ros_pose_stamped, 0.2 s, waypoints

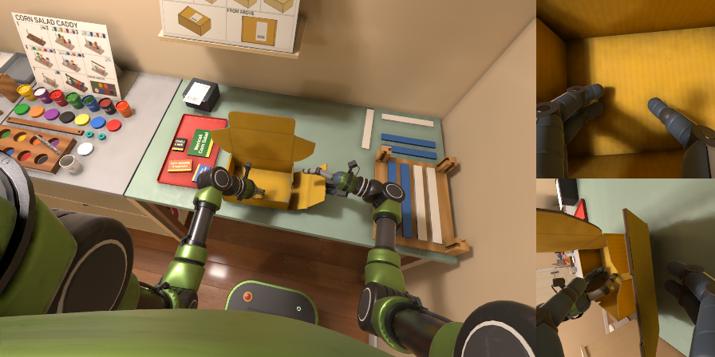R 525 -55 100, 23 79 -57, -2 -58 -81, 90, tips 0 -54 145, 12 53 147, -12 52 147. L 487 171 23, 46 2 -89, -10 -99 -7, 50, tips 0 34 146, 12 -33 147, -12 -33 146. Base. Camera 91 13 891, 45 10 -89, 21 -98 0
right_pose: {position: {x: 0.5254, y: -0.0553, z: 0.0997}, orientation: {x: -0.884, y: 0.060, z: -0.101, w: 0.452}}
right_gripper: {position: 0.0900}
right_thumb: {thumb_x: 0.0000, thumb_y: -0.0544, thumb_z: 0.1455}
right_index: {index_x: 0.0115, index_y: 0.0534, index_z: 0.1466}
right_middle: {middle_x: -0.0115, middle_y: 0.0519, middle_z: 0.1467}
left_pose: {position: {x: 0.4867, y: 0.1710, z: 0.0226}, orientation: {x: -0.970, y: 0.057, z: -0.236, w: 0.024}}
left_gripper: {position: 0.0503}
left_thumb: {thumb_x: 0.0000, thumb_y: 0.0343, thumb_z: 0.1455}
left_index: {index_x: 0.0115, index_y: -0.0327, index_z: 0.1465}
left_middle: {middle_x: -0.0115, middle_y: -0.0335, middle_z: 0.1465}
base: {forward: 0.0000, left: 0.0000, turn_left: 0.000}

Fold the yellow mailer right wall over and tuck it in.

right_pose: {position: {x: 0.5268, y: -0.0502, z: 0.0742}, orientation: {x: -0.886, y: 0.056, z: -0.096, w: 0.450}}
right_gripper: {position: 0.0914}
right_thumb: {thumb_x: 0.0000, thumb_y: -0.0542, thumb_z: 0.1454}
right_index: {index_x: 0.0115, index_y: 0.0540, index_z: 0.1465}
right_middle: {middle_x: -0.0115, middle_y: 0.0539, middle_z: 0.1467}
left_pose: {position: {x: 0.4850, y: 0.1707, z: 0.0108}, orientation: {x: -0.971, y: 0.059, z: -0.230, w: 0.033}}
left_gripper: {position: 0.0622}
left_thumb: {thumb_x: 0.0000, thumb_y: 0.0460, thumb_z: 0.1466}
left_index: {index_x: 0.0115, index_y: -0.0331, index_z: 0.1465}
left_middle: {middle_x: -0.0115, middle_y: -0.0348, middle_z: 0.1476}
